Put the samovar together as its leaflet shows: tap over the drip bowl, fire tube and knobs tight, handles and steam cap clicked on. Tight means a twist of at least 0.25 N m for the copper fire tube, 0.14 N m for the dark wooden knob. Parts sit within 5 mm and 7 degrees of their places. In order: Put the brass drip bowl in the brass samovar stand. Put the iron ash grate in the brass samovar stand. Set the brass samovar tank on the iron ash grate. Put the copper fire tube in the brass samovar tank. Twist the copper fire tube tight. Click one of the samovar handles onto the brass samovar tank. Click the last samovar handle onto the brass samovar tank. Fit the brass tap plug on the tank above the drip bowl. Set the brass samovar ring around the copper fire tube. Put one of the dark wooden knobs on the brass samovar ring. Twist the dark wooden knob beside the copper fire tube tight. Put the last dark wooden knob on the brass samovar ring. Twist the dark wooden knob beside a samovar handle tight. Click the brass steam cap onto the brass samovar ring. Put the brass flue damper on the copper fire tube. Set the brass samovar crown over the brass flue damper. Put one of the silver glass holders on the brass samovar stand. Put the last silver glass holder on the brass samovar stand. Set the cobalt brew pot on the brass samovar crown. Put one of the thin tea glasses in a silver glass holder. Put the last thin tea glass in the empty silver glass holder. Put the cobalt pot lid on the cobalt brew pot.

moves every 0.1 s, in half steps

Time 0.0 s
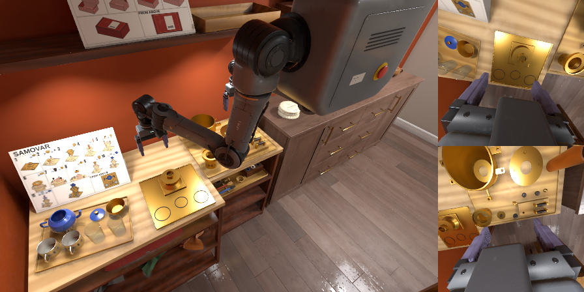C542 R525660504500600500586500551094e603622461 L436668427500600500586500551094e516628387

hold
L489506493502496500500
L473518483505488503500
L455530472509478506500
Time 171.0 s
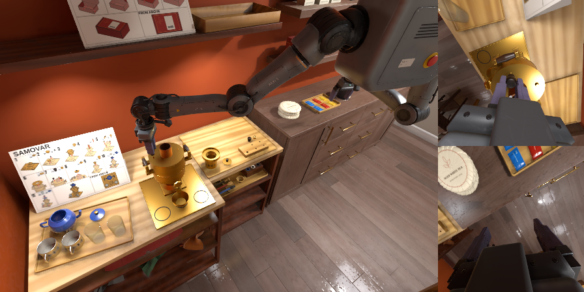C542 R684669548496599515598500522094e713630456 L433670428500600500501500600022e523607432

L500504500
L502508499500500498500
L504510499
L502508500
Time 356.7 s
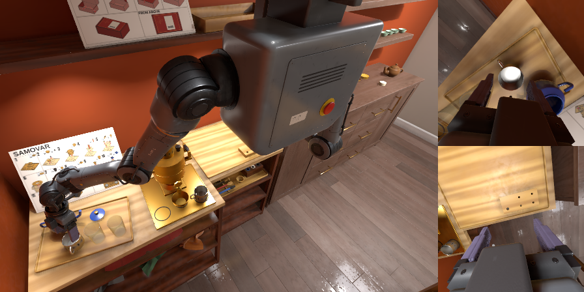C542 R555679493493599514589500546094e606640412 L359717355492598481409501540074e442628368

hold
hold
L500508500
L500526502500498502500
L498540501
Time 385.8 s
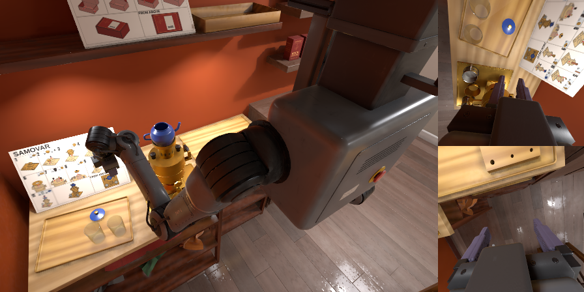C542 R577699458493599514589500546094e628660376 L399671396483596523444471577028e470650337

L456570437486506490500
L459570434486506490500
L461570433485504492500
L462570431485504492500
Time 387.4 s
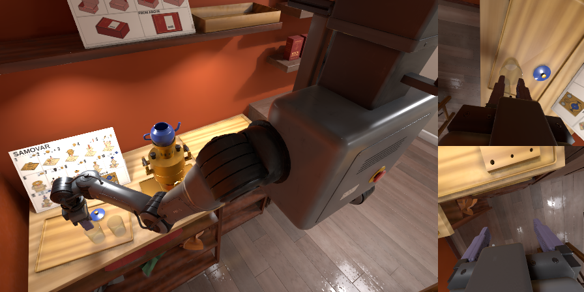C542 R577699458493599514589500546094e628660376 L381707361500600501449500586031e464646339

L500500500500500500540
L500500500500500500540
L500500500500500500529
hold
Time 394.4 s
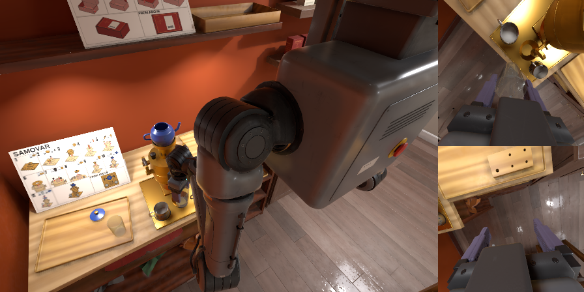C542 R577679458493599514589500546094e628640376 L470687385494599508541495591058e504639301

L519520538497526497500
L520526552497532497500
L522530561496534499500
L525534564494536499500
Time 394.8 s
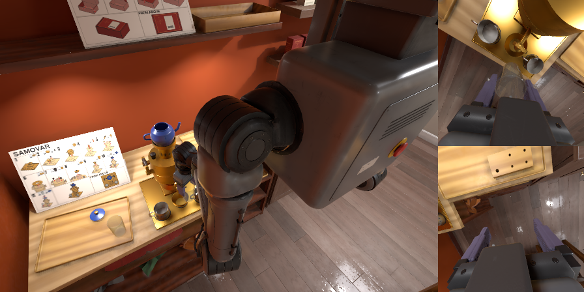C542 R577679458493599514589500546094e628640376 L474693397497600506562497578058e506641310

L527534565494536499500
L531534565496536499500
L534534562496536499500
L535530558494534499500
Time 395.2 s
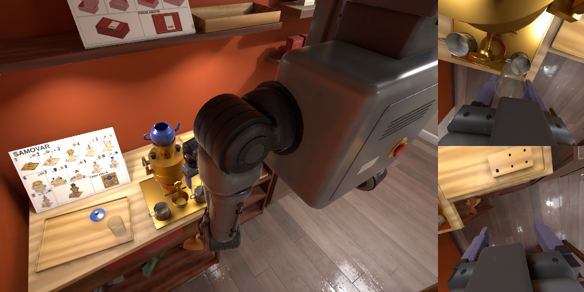C542 R577679458493599514589500546094e628640376 L482701411500600502581499558058e507641324

L528522546496526501500
L519516530498518501500
L512508511
L503500503
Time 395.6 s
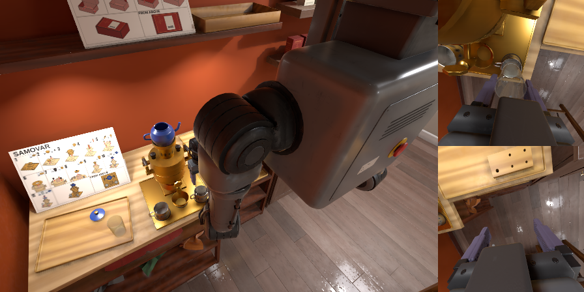C542 R577679458493599514589500546094e628640376 L485704417499600500587501549058e507641331

hold
hold
L500514500
L500528500
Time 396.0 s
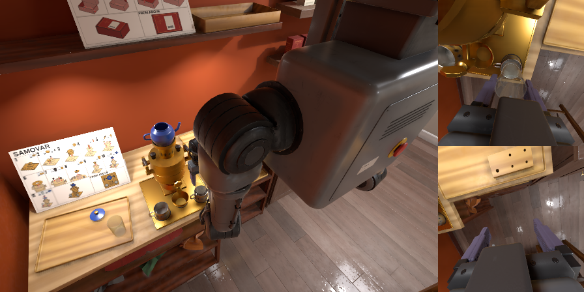C542 R577679458493599514589500546094e628640376 L485706417499600500587501549058e507641331

L500538500
L500542500
L500536500
L498526500
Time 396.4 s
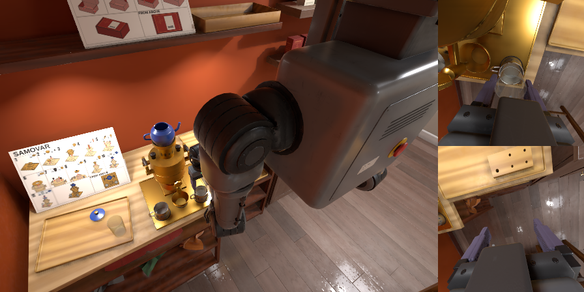C542 R577679458493599514589500546094e628640376 L485715417499600500587501549058e510641333

L500514500
L500504500
hold
hold
L500502500
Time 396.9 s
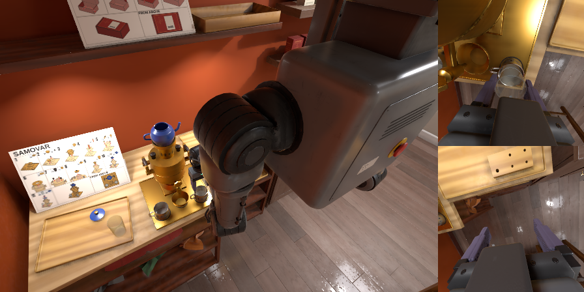C542 R577679458493599514589500546094e628640376 L485716417499600500587501549058e511641334

L500506500
L500508500
L500508500
L500508500e511498507
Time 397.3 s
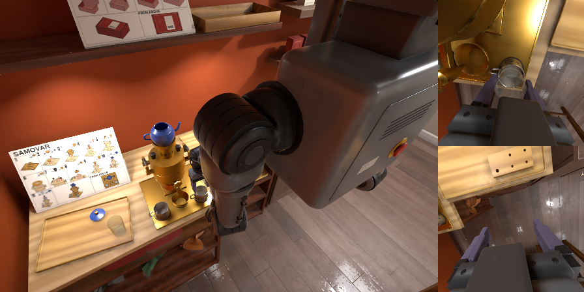C542 R577679458493599514589500546094e628640376 L485718416499600500587501549058e512640334

L500510500
L500508502500502500500
L500500500500500500500
L500500498
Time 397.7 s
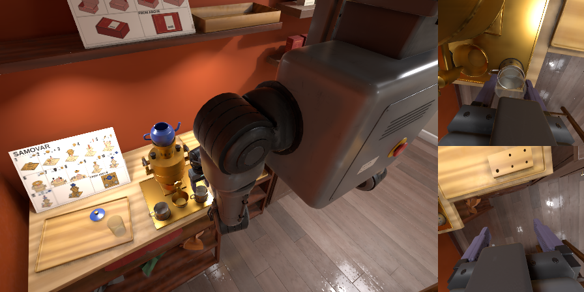C542 R577679458493599514589500546094e628640376 L485719417499600500587500549058e513640336

L500500498500500500500
hold
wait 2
L500500500500500500524
hold
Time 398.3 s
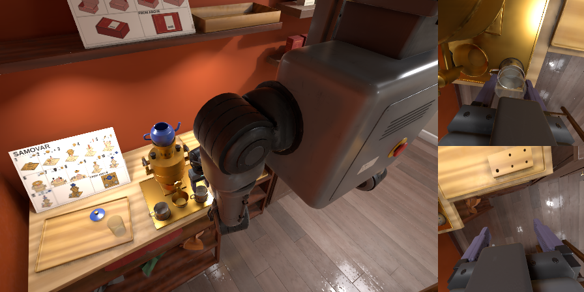C542 R577679458493599514589500546094e628640376 L485719417499600500587500549058e513640335

hold
hold
hold
hold
hold
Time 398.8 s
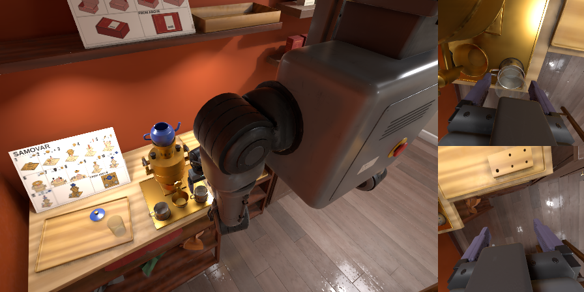C542 R577679458493599514589500546094e628640376 L485719417499600500587500549082e513640335

L500490500
L500472500
L498460500
L500454500
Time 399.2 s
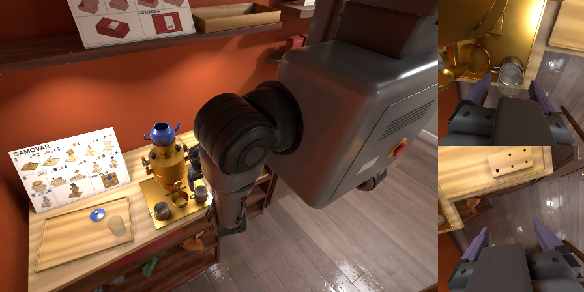C542 R577679458493599514589500546094e628640376 L485713417499600501587500549082e511641333

L498442501504504501500
L494422500508508502500
L483412494508512502500
L470412486506512501500
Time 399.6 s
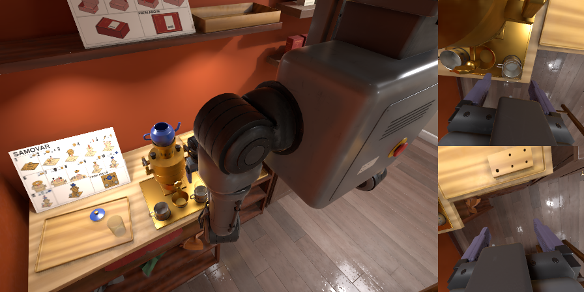C542 R577679458493599514589500546094e628640376 L483697416498600505590499544082e506641328

L456426477503512503500
L440446467503512503500
L426472459501512502500
L415498454499512504500
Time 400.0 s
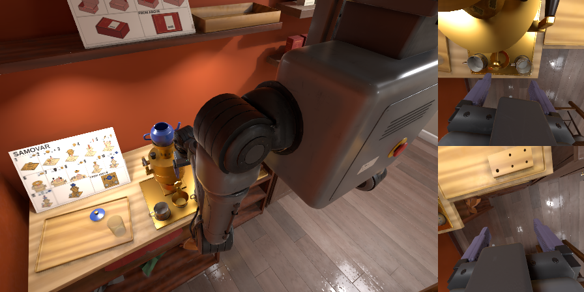C542 R577679458492599514589500546094e628640376 L471685409497600508594500535082e502641322

L411514451499512504500
L412524449497512503500
L414530450494512500500
L414530450492512500500
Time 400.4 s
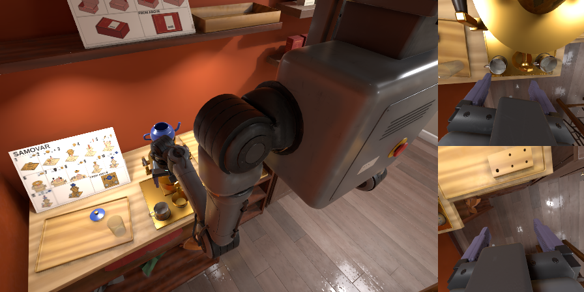C542 R577679458493599514589500546094e628640376 L451690398496600506597502526082e504641322

L413528451494512499500
L414530450494512499500
L414530450494512499500
L412528449496512499500
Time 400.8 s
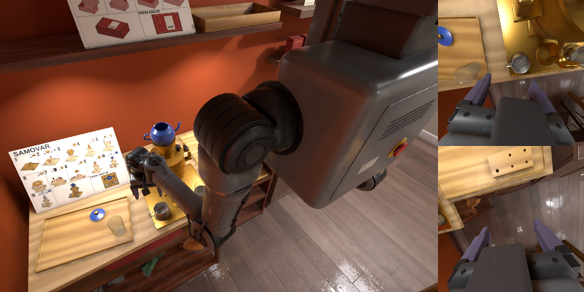C542 R577679458493599514589500546094e628640376 L432696387498600502599501516082e501641327

L412528449498512500500
L413528451498512500500
L415528452498512500500
L415528452498512500500
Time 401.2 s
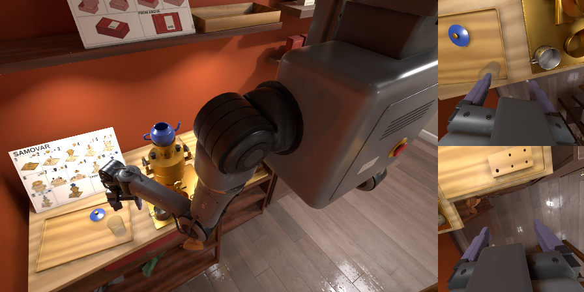C542 R577679458493599514589500546094e628640376 L413703376500600501600500507082e491639332

L428524459498510500500
L446516470500506500500
L469510482500504502500
L489504493500502502500
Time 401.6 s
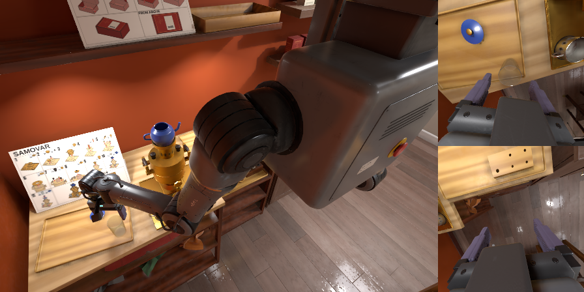C542 R577679458492599514589500546094e628640376 L400707369500600500600500501082e482636333

hold
hold
hold
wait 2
L502500499
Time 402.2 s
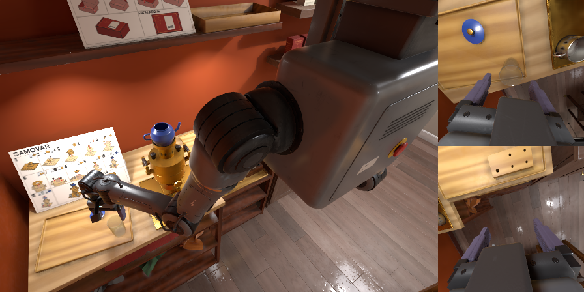C542 R577679458493599514589500546094e628640376 L400707369500600500600500501082e482636333

hold
hold
hold
L498518500
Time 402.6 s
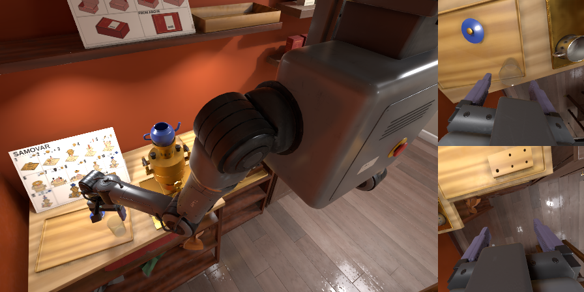C542 R577679458493599514589500546094e628640376 L400707369500600500600500501082e482636333

L498536500
L498546500
L500548500
L500540500
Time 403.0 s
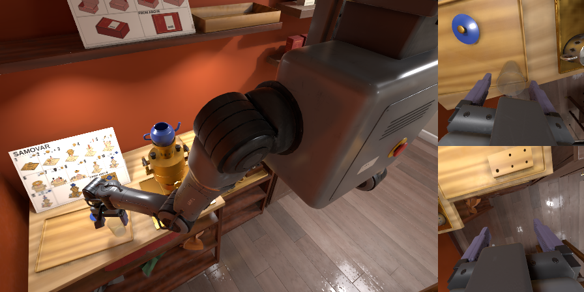C542 R577679458493599514589500546094e628640376 L400718369500600500600500501082e479635334

L500526500
L500512500
hold
L500500500
hold
L500500500500500500496
hold
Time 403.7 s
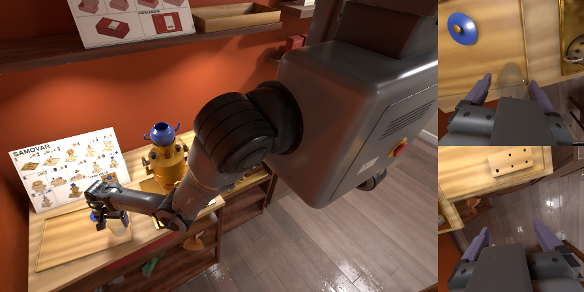C542 R577679458493599514589500546094e628640376 L400720369500600500600500501082e478635335

hold
L500500500500500500496
hold
L500500500500500500496
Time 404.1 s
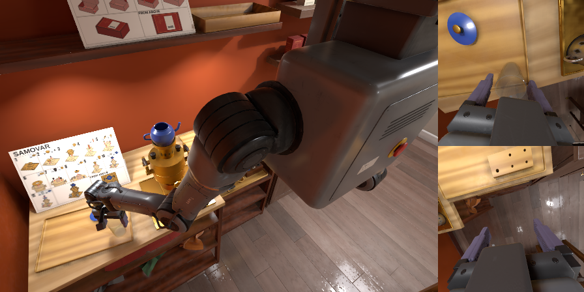C542 R577679458493599514589500546094e628640376 L400720369500600500600500501075e478635335

hold
L500500500500500500496
hold
L500500500500500500496
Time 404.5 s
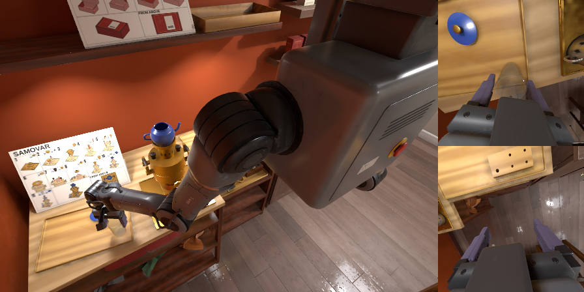C542 R577679458493599514589500546094e628640376 L400720369500600500600500501067e478635335

hold
L500500500500500500496
hold
L500500500500500500496
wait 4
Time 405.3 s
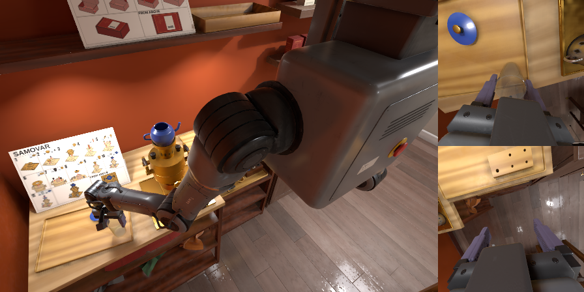C542 R577679458493599514589500546094e628640376 L400720369500600500600500501058e478635334

L500482500
L502464500
L513450507
L527444517
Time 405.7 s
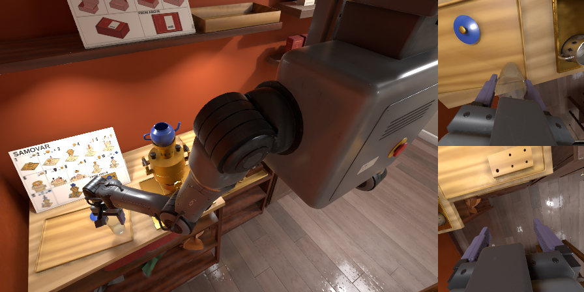C542 R577679458493599514589500546094e628640376 L401713369500600500600500501058e482636333

L550448529500502498500
L567458537
L580470543
L583478546
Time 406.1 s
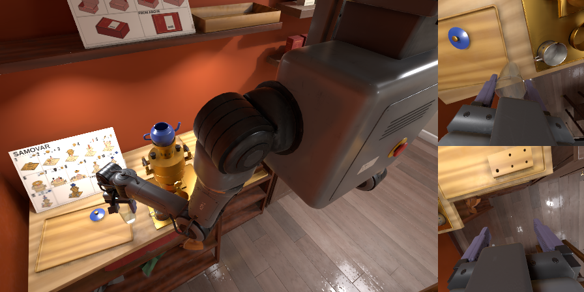C542 R577679458493599514589500546094e628640376 L415703377500600500600500500058e492639331

L585486546500502500500
L585490546
L583498546
L574504541
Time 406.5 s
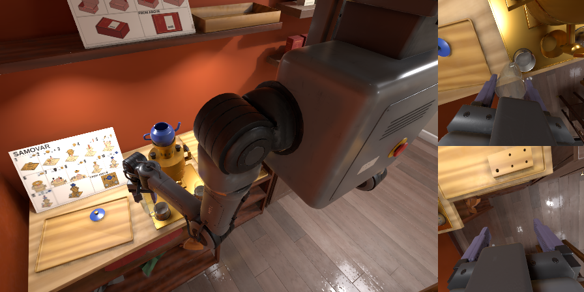C542 R577679458493599514589500546094e628640376 L434701387500600500600500499058e501641327

L550514529500502498500
L529518516
L513512507
hold
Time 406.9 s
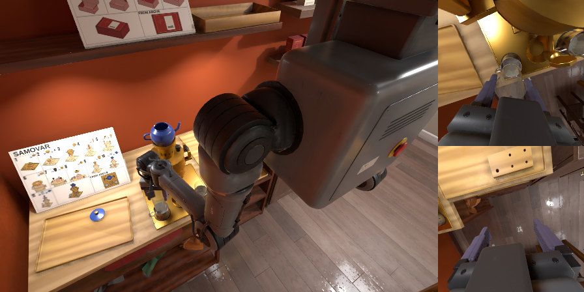C542 R577679458493599514589500546094e628640376 L442704392500600500600500498058e504641326

hold
hold
hold
L500512502500500502500
L499528504
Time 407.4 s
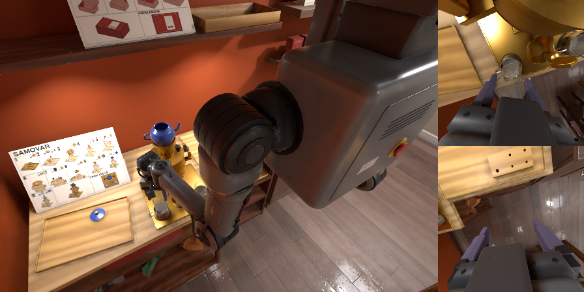C542 R577679458493599514589500546094e628640376 L442705392500600500600500499058e504641326

L500538502
L500540500e504498516
L500536498e505498514
L502528500
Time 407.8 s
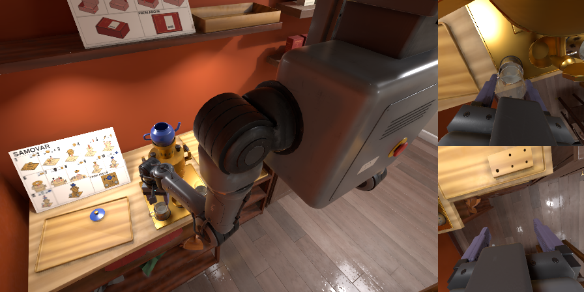C542 R577679458493599514589500546094e628640376 L442714392500600500600500498058e504641329

L498514500
hold
L500500500
hold
hold
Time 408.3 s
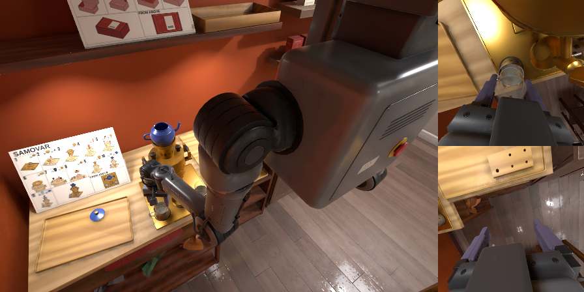C542 R577679458493599514589500546094e628640376 L442716392500600500600500498058e504641330

L500504500
L500508500
L500510500
L500510500
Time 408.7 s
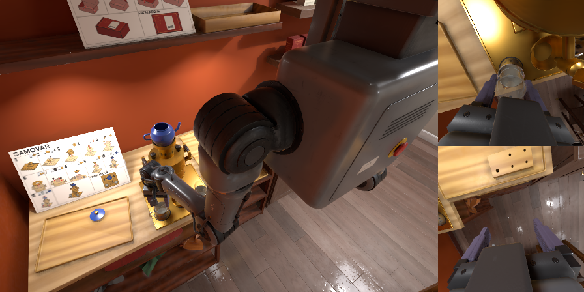C542 R577679458493599514589500546094e628640376 L442718392500600500600500498058e504641330

L500508500
L500508500
L500506500
hold
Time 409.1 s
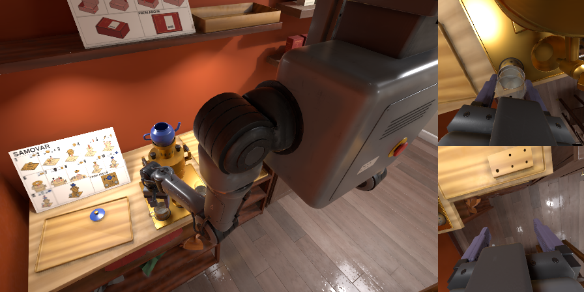C542 R577679458493599514589500546094e628640376 L442719392500600500600500499058e504641330

hold
L500500500
hold
hold
hold
L500500500500500500522
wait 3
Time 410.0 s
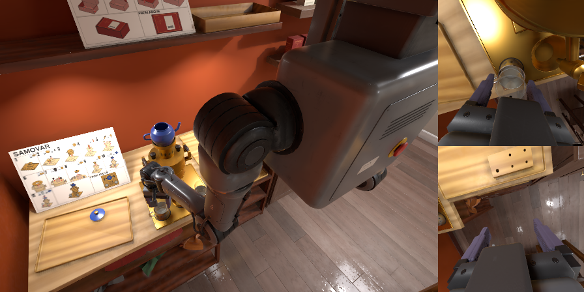C542 R577679458493599514589500546094e628640376 L442719392500600500600500499078e504641330

hold
hold
L500494500
L502482499
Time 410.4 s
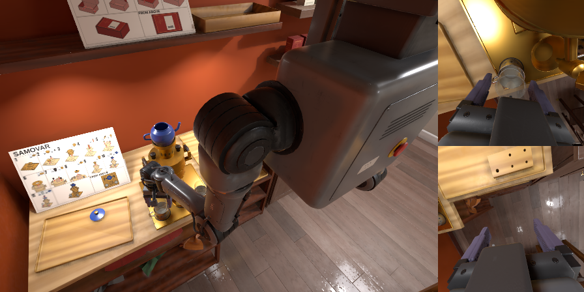C542 R577679458493599514589500546094e628640376 L442718392500600500600500498080e504641330

L502468499
L500460500
L494460500502498500500
L484466500506492500500
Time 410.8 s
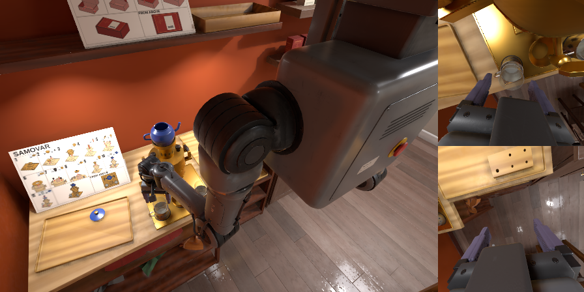C542 R577679458493599514589500546094e628640376 L441709392499600501600501500080e504641328

L465472500513486499500
L442476500518480500500
L423480501522476503500
L418486500524474504500
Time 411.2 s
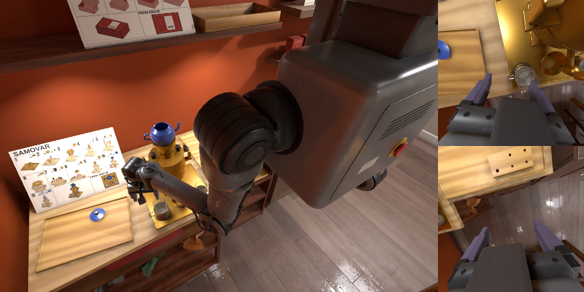C542 R577679458493599514589500546094e628640376 L427705392497599516599500516080e506640335

L416488498524474504500
L416492498523474506500
L414492497523472508500
L414492497520472509500
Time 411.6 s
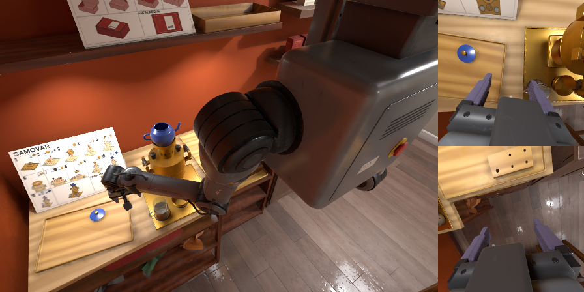C542 R577679458493599514589500546094e628640376 L411703391490595530594499534080e502637348

L414492497520474511500
L412492497522474512500
L412490497522474512500
L411490494519472513500e454476528
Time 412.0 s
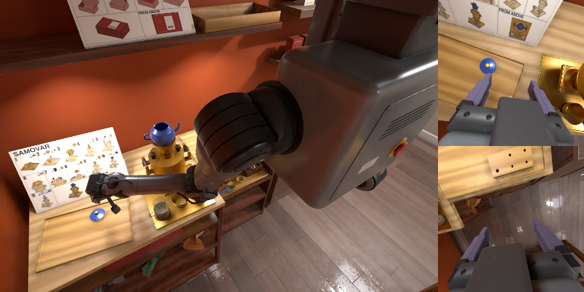C542 R577679458493599514589500546094e628640376 L389701391473586543584499554080e492632356

L411490492519472515500e453476521
L413490495519474515500e451478513
L421490493515476514500e453482505
L440492493511482513500
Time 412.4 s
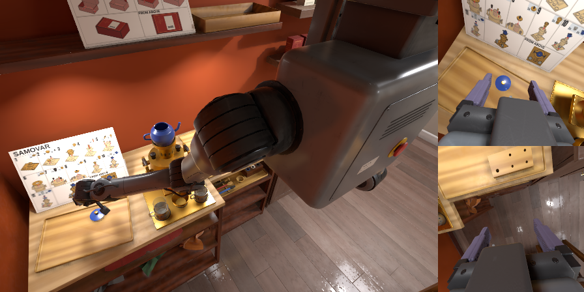C542 R577679458493599514589500546094e628640376 L373699390458578547574499568080e481627359

L462496497506488508500
L482500498503494503500
hold
hold
hold
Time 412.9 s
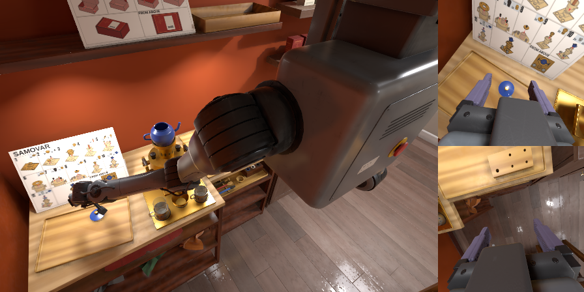C542 R577679458493599514589500546094e628640376 L367699389452574547570499571080e478626359

R500502500 L500502500
R500514500e500514500 L500512500e501514502
R500530500e500532500 L500530500e503532503
R500542500e500542500 L502544500e502542500
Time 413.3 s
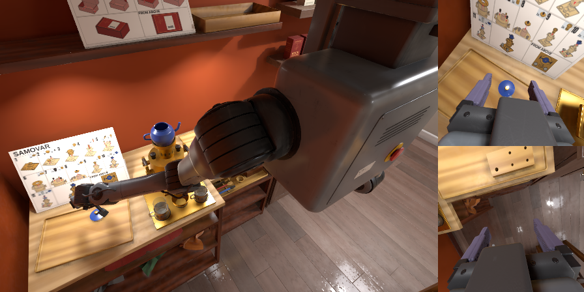C542 R577684458493599514589500546094e628643375 L367704389452574547570500571080e478629359

R500550500e497542497 L500550500e497542497
R500552500e497540495 L498550500e497542497
R500544500e500540498 L500544498e500542498
R500538500e502540500 L502538500e502540500
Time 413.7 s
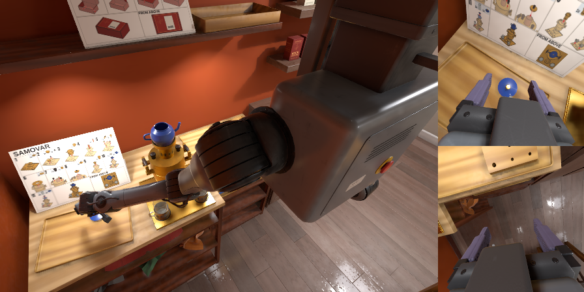C542 R577694458493599514589500546094e627652375 L367714389452574547570499571080e477639358

R500536500e501540502 L501536502e501540502
R500528500e505540505 L500528500e505540505
R500512500e505526505 L498514500e505526505
hold
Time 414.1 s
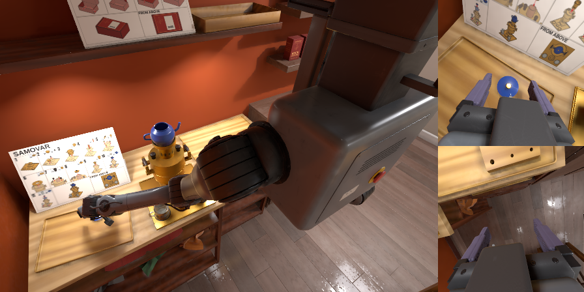C542 R577699458493599514589500546094e628660376 L367719389452574547570499571080e478646359

hold
hold
L500502498
L502502499500500500460
